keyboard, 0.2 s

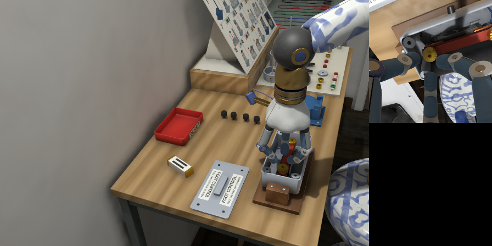R 167 528 579, 0 100 0, 96 0 26, 22, tips 0 -24 146, 14 9 145, -14 8 145. Base. Camera 638, -6 59 81, 100 10 0

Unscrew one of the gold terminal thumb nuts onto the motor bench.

> x11 thumb 0 4 0
